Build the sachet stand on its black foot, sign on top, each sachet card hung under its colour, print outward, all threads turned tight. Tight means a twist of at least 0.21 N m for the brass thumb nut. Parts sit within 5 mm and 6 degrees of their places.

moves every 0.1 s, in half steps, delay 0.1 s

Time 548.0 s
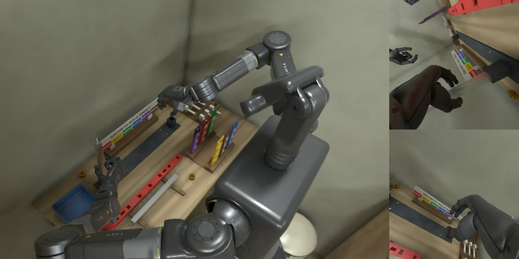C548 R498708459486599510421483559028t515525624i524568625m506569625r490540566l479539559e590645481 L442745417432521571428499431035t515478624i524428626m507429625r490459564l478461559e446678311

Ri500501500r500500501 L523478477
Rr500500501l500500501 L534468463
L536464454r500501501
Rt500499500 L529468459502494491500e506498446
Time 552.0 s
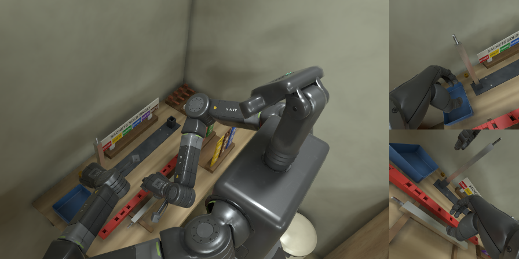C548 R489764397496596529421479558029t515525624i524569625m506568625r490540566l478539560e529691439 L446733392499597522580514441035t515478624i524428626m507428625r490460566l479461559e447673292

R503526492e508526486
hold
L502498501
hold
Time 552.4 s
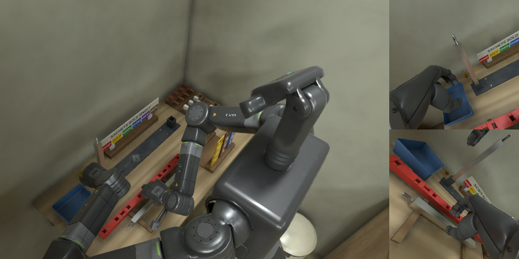C548 R489768396496596529421479558029t515525624i524569625m506568625r490540566l478539560e530694437 L446733392499598522580514441035t515478624i524428626m507428625r490460566l479461559e447673292

hold
hold
R502498504
L504498501
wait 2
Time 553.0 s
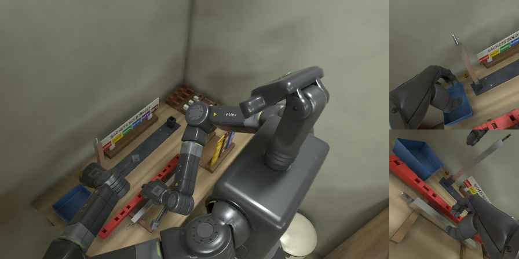C548 R489768397496596528421480558029t515525624i524569625m506568625r490540566l478539560e530694438 L446733392499598522580514441035t515478624i524428626m507428625r490460566l479461559e447674292

hold
R502514501502502501500e511520496
R502528501e522538494
R503536502e529548495
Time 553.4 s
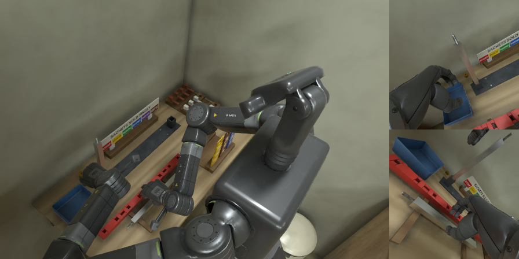C548 R489771397496596529421479558029t515525624i524569625m506568625r490540566l478539560e532698437 L446733392499597522580514441035t515478624i524428626m507428625r490460566l479461559e447674292

R502532501e529542495
R503522500e519526495
Re507510498
hold
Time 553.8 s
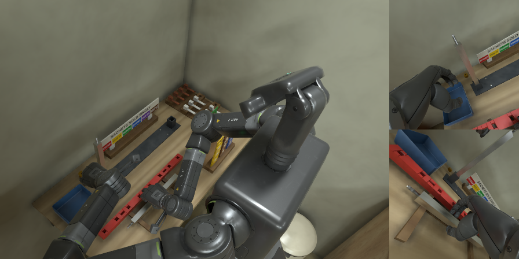C548 R489775397496596529421479558029t515525624i524569625m506568625r490540566l478539560e536703436 L446733392499597522580514441035t515478624i524428626m507428625r490460566l479461559e447674292

hold
hold
Rt500505500i500495500m500495500
hold
Rt500505500i500495500m500495500
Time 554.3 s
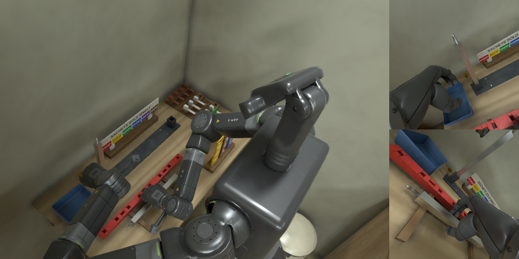C548 R489775397496596529421479558024t515527624i524566625m506566625r490540566l478539560e536703436 L446733392499597522580514441035t515478624i524428626m507428625r490460566l479461559e447674292

Rt500504500i500495500m500495500
Rt500504500i500495500m500495500
Rt500499500i500495500m500500499
Rt500507498i499498499m500497498
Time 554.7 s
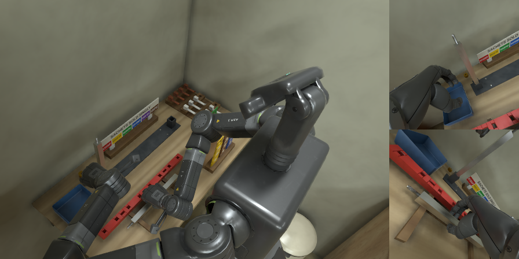C548 R488775397496596529421479558018t515529625i524561626m506562626r490540566l478539560e536703436 L446733392499597522580514441035t515478624i524428626m507428625r490460566l479461559e447674292

Rt501514496i499495498m500494497r500500497l500500498
Rt502520493i498493496m500491496l501500497
Rt502519494i499492497r500500497
Ri499491497m499491497r500500497l501501497
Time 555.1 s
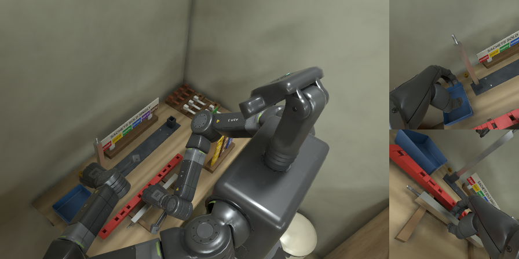C548 R489775397496596529421479558015t515532624i523561625m506562625r490540563l479539557e536703436 L446733392499597522580514441035t515478624i524428626m507428625r490460566l479461559e447674292

Rr500500497
R502486501r500500497l500500498
R502464501r500500497l500500498
R502444507499500502500
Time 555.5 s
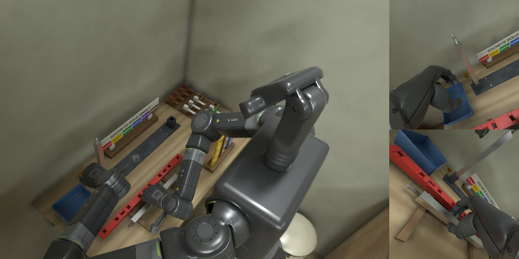C548 R489772397496596529421479558015t515531624i524561625m506562625r490540560l479540554e536702437 L446733392499597522580514441035t515478624i524428626m507428625r490460566l479461559e447674292

R505434519495500504500m500491496r500501497l500501498
R507428541485500509500e519456567
R511426564477500517500e542446596
R514426579471500521500r500501499l500501498e567440613
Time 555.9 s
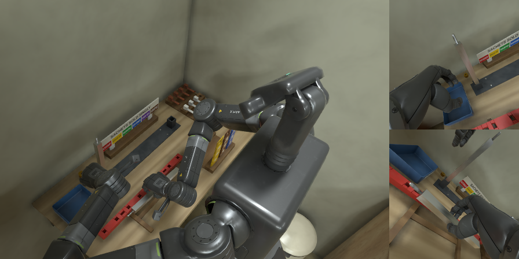C548 R489759404489597520423479560015t516531624i524561625m506562625r490541557l478541552e540694450 L446733392499597522580514441035t515478624i524428626m507428625r490460566l479461559e447673292

R518426587468500521500e588440611
R515424588467500523500e604436604
R515422588467500523500r499502499e619434592
R515424585470500522500e627434578
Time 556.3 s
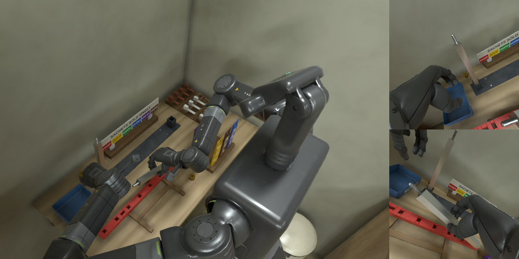C548 R492744420474596499426481564015t516531624i524561625m506562625r490542556l478542551e561681471 L446733393499598522580514441035t515478624i524428626m507428625r490460566l479461559e447674292

R517428586470500522500e636436562
R517434586468502521500
R517442586468502521500
R515448585467500523500
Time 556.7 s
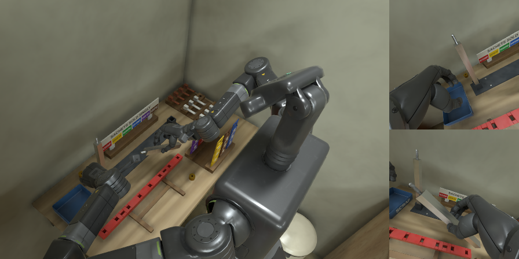C548 R495731437459589479429484569015t516531624i524561625m506562625r490543556l478542551e589670480 L447733393499598522580514441035t515478624i524428626m507428625r490460566l479461559e447674292

R514454587469500524500
R514458589469500524500
R515462595468500521500
R516470601468500521500
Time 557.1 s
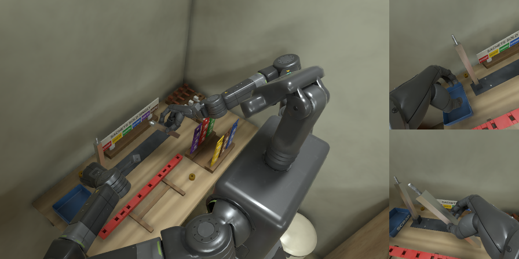C548 R498722455446574461431488572015t516531624i524561625m506561625r490543556l478542551e611664479 L447733393499598522580514441035t515478624i524428626m507428625r490460566l479461559e447674292

R515476608469500524500
R517488609469500524500
R517498609468500521500
R518506607468500521500
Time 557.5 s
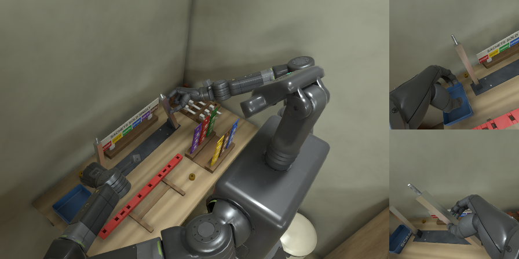C548 R501718477435555447433493574015t516531624i524561625m506561625r490543556l478542551e620665476 L447733393499598522580514441035t515478624i524428626m507428625r490460566l479461559e447674292

R517510609469500524500
R515512605469500524500
R514512607469500524500e458546503
R511518587474500518500
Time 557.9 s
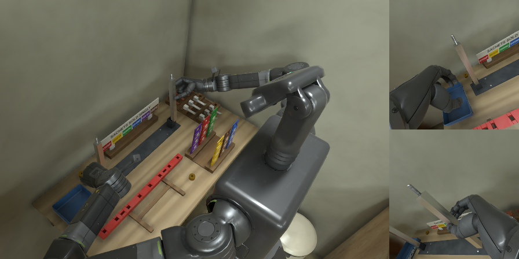C548 R504720499428530437434498575015t515531624i524561625m506561625r490543556l478542551e615673476 L447733393499598522580514441035t515478624i524428626m507428625r490460566l479461559e447674292

R509528557484500511500
R505526526492502507500
R502512507
hold
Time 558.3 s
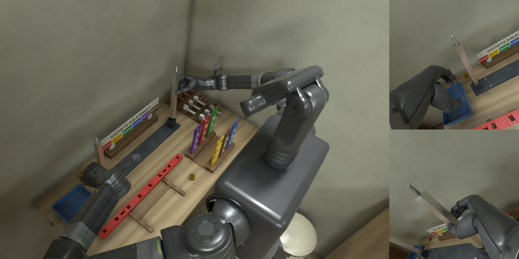C548 R506725507427521435434500575015t515531624i524561625m506561625r490543556l478542551e608679476 L447733393499598522580514441035t515478624i524428626m507428625r490460566l479461559e447674292

hold
hold
hold
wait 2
R499496494
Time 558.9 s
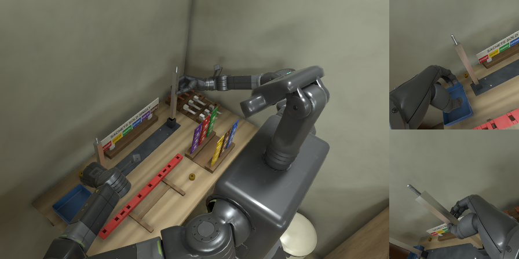C548 R506725507426521436434500575015t515531624i524561625m506561625r490543556l478542551e608679476 L447733393499598522580514441035t515478624i524428626m507428625r490460566l479461559e447674292

hold
hold
hold
R500500497500498500500
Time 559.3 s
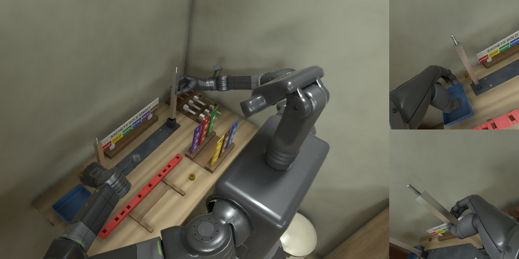C548 R505725507426521436434500575015t515531624i524561625m506561625r490543556l478542551e609679476 L447733393499598522580514441035t515478624i524428626m507428625r490460566l479461559e447674292

R498504496501494498500
R496506495503492500500
R497508498503494500500
R498508496502496501500
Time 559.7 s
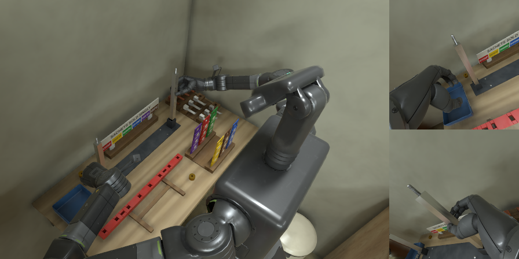C548 R505727506429522433431499572015t515531624i524561625m506561625r490543556l478542551e606680477 L447733393499598522580514441035t515478624i524428626m507428625r490460566l479461559e447674292

R500508497t501519493m500492497
R502508497
R501508498
R500508497
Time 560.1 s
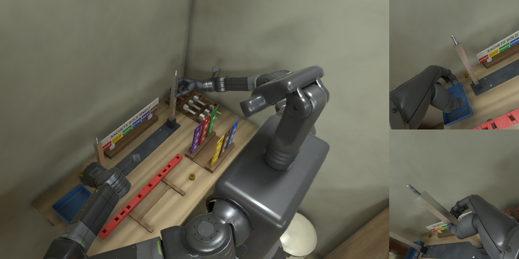C548 R505729506430522432431499572015t515531624i524561625m506562625r490543556l478542551e604682476 L447733393499598522580514441035t515478624i524428626m507428625r490460566l479461559e447674292

R500508497
R501508496
R502506497
R501506498
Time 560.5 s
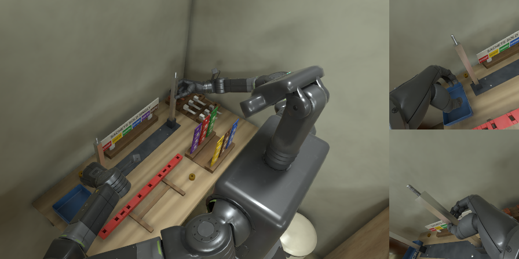C548 R505731506430522432431499572015t515531624i524561625m506562625r490543556l478542551e603683476 L447733393499598522580514441035t515478624i524428626m507428625r490460566l479461559e447674292

R501508498
R500510497
R501508496
R501508498
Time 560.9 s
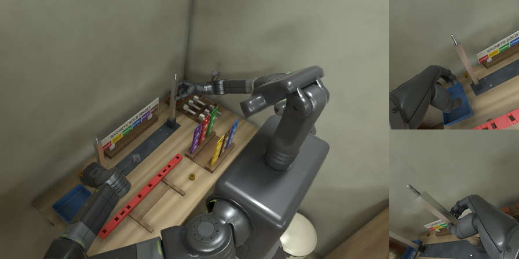C548 R505734506430522432431499572015t515531624i524561625m506562625r490543556l478542551e602685476 L447733393499598522580514441035t515478624i524428626m507428625r490460566l479461559e447674292

R501508498
R500508497
R501508496
R502508497
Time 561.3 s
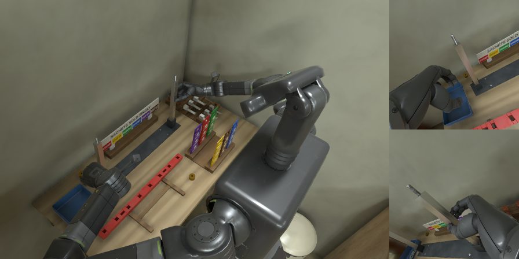C548 R505736506430522432431499572015t515531624i524561625m506562625r490543556l478542551e601686475 L447733393499598522580514441035t515478624i524428626m507428625r490460566l479461559e447674292

R501508498
R501508498
R500508497
R501508496
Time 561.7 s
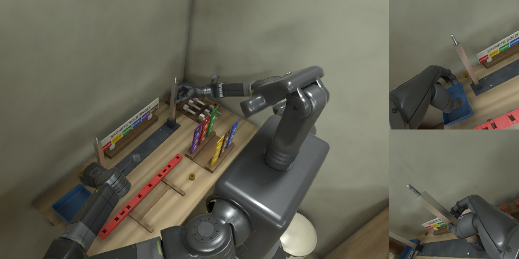C548 R505738506430522432431499572015t515531624i524561625m506562625r490543556l478542551e599688475 L447733393499598522580514441035t515478624i524428626m507428625r490460566l479461559e447674292

R501508496
R501506498
hold
hold
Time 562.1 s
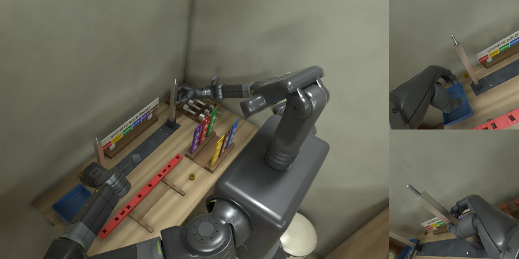C548 R505740506430521432431499572015t516531624i524561625m506562625r490543556l478542551e598689474 L447733393499598522580514441035t515478624i524428626m507428625r490460566l479461559e447674292

R501496498
hold
hold
hold
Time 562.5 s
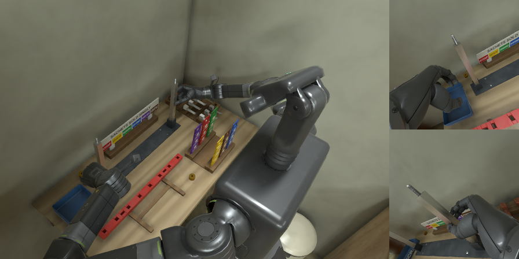C548 R505740506430522432431499572015t515531624i524561625m507562625r490543556l478542551e599689474 L447733393499598522580514441035t515478624i524428626m507428625r490460566l479461559e447674292

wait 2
Rt501509498i499496499m500496499
Rt501500500i500499500m500499500
Rt500499500i500501500m500501500
Rt500499500i500502500m500502500
Rt500499500i500503500m500503500
Rt500498500i500503500m500503500
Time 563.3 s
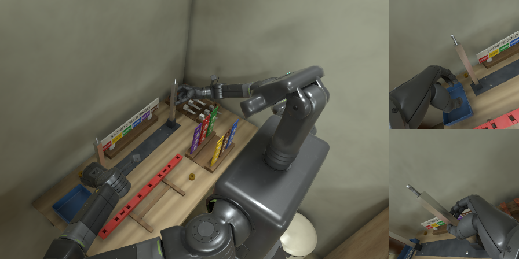C548 R505740506430522432431499572020t516529624i524563625m507564626r490543556l478542551e599689474 L447733393499598522580514441035t515478624i524428626m507428625r490460566l479461559e447674292

Rt500492500i500508500m500509500r500498504l500499503
Rt500491500i500510500m500509500r500499504
Rr500498507l501498506
Rl500499503
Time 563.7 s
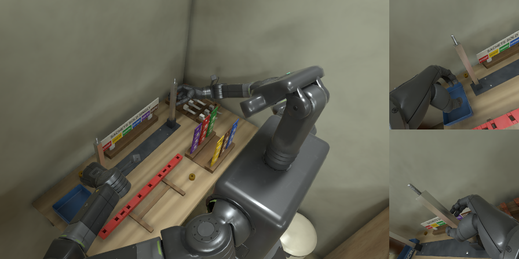C548 R505740506430522432431499572038t515521624i524573625m507573626r490541560l478541554e599689474 L447733393499598522580514441035t515478624i524428626m507428625r490460566l479461559e447674292

Rr500500504l500500503
Rr500500502l500500502
R509490505r500500502 L494498488
R521478519 L482498471
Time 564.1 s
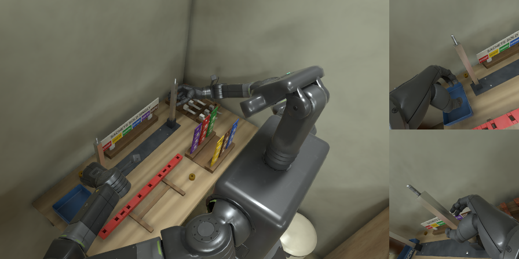C548 R505739507430522432431499572040t515519624i524574625m507574626r490541564l478540558e599688474 L446733392499598522580514441035t515478624i524428626m507428625r490460566l479461559e447674291

R538468527504502498500r500500502l501500501 L468498450
R549466518510506497500 L456496433
R554474502516510495500 L449496422
R553484480525516491500l500499501 L447496421
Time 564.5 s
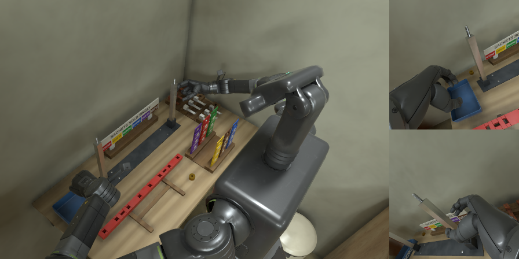C548 R514734511427527437433496575040t515519624i524574625m507574626r490541566l479540559e609682475 L438732381499598522580514441035t515478624i524428626m507428625r490460566l479461559e451670278

R546488457531518489500r500499500 L452498428e527472440
R533486437533516487500 L460498441e521474456
R519484423532506482500 L472498458
R502480418528496476500
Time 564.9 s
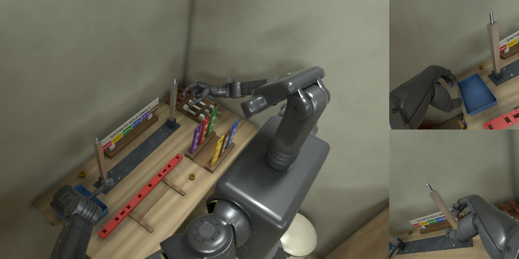C548 R521732500426547453441486579040t515519624i524574625m507574626r490540566l478539559e627672472 L429732369499597522580514441035t515478624i524428626m507428625r490460566l479461559e455665268

R487478412526488472500 L496500495
R477478399525486471500
R471484394525486474500
R465496389524488476500
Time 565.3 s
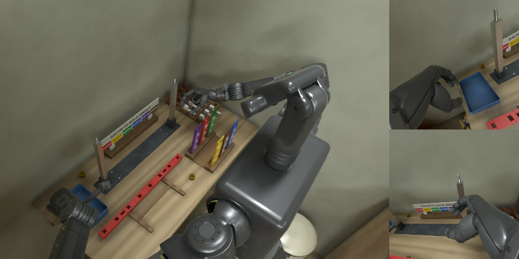C548 R518730481441568457431485571040t515519624i524574625m507574626r490540566l478539559e630665471 L429732368499598522580514441035t515478624i524428626m507428625r490460566l479461559e456665267

R457510389522490474500e461506518
R454522386521492473500e442520523
R451528394522494474500
R450536395521496473500
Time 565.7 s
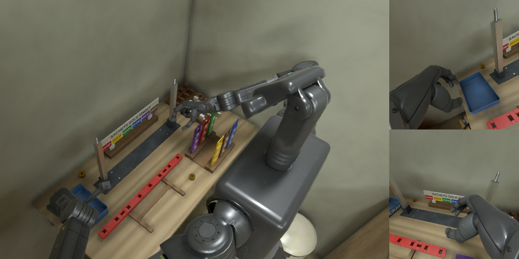C548 R509734459457584466425488565040t515519624i524574625m507574626r490540566l478539559e620669475 L429732368499598522580514441035t515478624i524428626m507428625r490460566l479461559e455665268

R447540398520496475500
R449544400518498476500
R449548402519498479500e372566492
R449550402519498479500e365566479 L500498500
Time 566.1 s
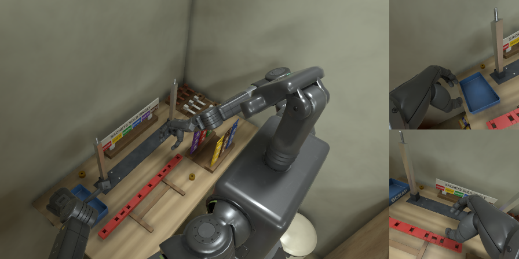C548 R498743439472593477422492562040t516519624i524574625m507574626r490540566l478539559e596682477 L429732368499598522580514441035t515478624i524428626m507428625r490460566l479461559e456665268

R449550405517498481500e363560465
R451550404516498479500
R448548404516498479500
R451550404517498478500e370548422
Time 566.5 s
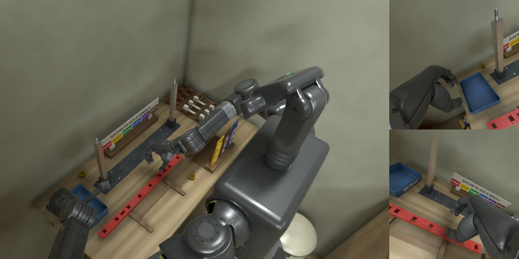C548 R488754421487598487420497560040t516519624i524574625m507574626r490540566l478539559e569694468 L428732368499598522580514441035t515478624i524428626m507428625r490460566l479461559e455665268

R460552418516498482500e396538425
R473556444510498490500e435532440
R488546473504500495500
R497524490
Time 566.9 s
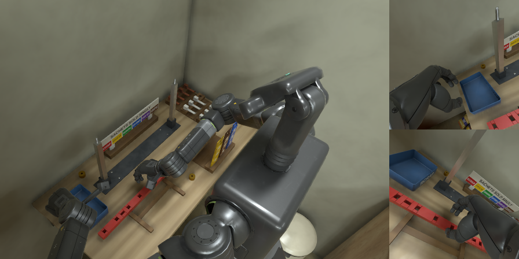C548 R481765409497600495420500559040t516519624i524574625m507574626r490540566l478539559e554701456 L428733368499598522580514441035t515478624i524428626m507428625r490460566l479461559e455665268

hold
hold
hold
hold
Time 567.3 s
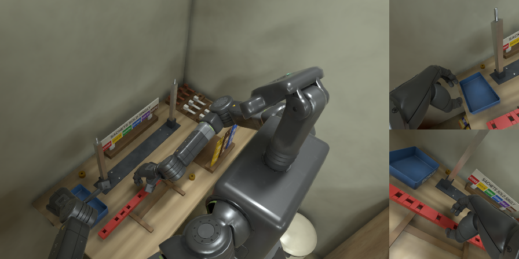C548 R481766409496600495420500559040t516519624i524574625m507574626r490540566l478539559e554702456 L429732368499597522580514441035t515478624i524428626m507428625r490460566l479461559e455665268

hold
R503500502
R505500504
hold
hold
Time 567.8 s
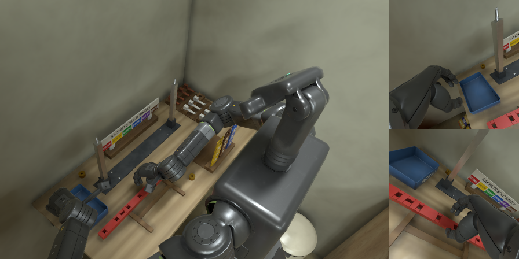C548 R481766409496600495420500559040t516519624i524574625m507574626r490540566l478539559e554702456 L428732368499598522580514441035t515478624i524428626m507428625r490460566l479461559e455665268

hold
R500510500500498503500
R500522500
R502530501
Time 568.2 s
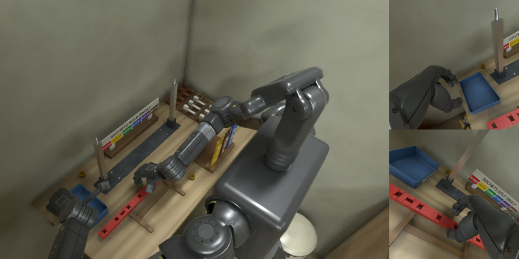C548 R481768409496600495419499559040t516519624i524574625m507574626r490540566l478539559e555703456 L428732368499598522580514441035t515478624i524428626m507428625r490460566l479461559e455665268

R500530500
R502532501
R503528500
R503518502
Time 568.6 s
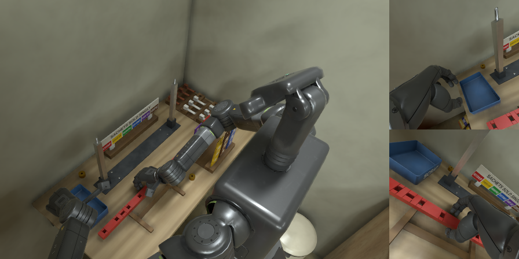C548 R481775409495600495419499559040t516519624i524574625m507574626r490540566l478539559e556706454 L428732368499598522580514441035t515478624i524428626m507428625r490460566l479461559e455665268

R502506501
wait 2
Rt499505500i500495500m500494500
hold
Ri500495500m500494500
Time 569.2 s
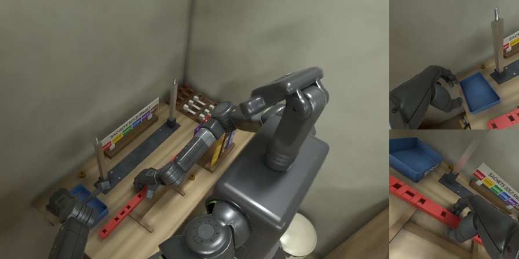C548 R481776409495600495419499559035t515521624i524572625m507571626r490540566l478539559e556706453 L428732368499598522580514441035t515478624i524428626m507428625r490460566l479461559e455665268

Rt500504500i500495500m500494499
Rt500504500i500495500m500494500
Rt500504500i500495500m500499500
Rt500499500i500495500
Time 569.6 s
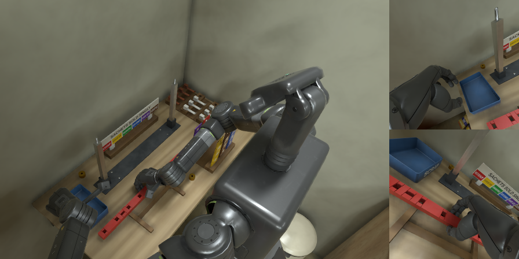C548 R481776409495600495419499559026t515525625i524566625m507566626r490540566l478539559e556706453 L428732368499598522580514441035t515478624i524428626m507428625r490460566l479461559e455665268

Rt501505499i499498500m499496499
Rt501514496i499494498m499492497r500501498l501501498
Rt502523493i498491497m499488496r500500497
Rt502524492i498490496m500489495l501501497
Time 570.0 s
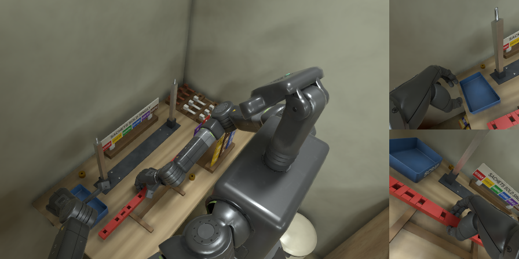C548 R481776409495600495419499559023t515526624i524564625m506564625r490540565l479540558e556706453 L428732368499598522580514441035t515478624i524428626m507428625r490460566l479461559e455665268

Rt502524493i498490497m500488496r500500497
R502484501m500488495r500500497l500500498e494490505
R502462501t502523493r500500497l500500498e493480512
R500436510i499489497m499488495r500500497l500500498e496470522
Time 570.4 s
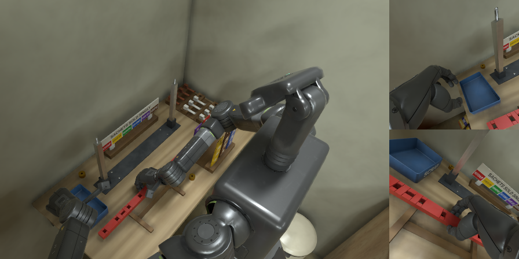C548 R481773409495600495419499559023t515527624i523565625m507564626r490540561l479540555e555704454 L428732368499598522580514441035t515478624i524428626m507428625r490460566l479461559e455665268

R500416526e501460534
R500406543r500501497l500501498e507452543
R498402554e513444548
R498402562e518440549
